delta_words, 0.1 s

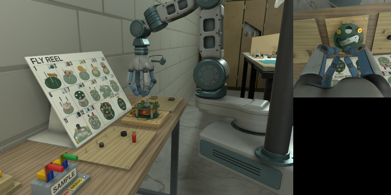R -22 210 919, 0 100 0, -93 0 -36, 24, tips 0 -21 157, 21 0 157, 0 22 157, -22 0 158. Base. Camera 317, 0 25 97, 100 1 0

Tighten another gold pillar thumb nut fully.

R right 3 down 6 away 6 ccw 3 open 1t500500499i500500500m500500500r500500500 B500500500
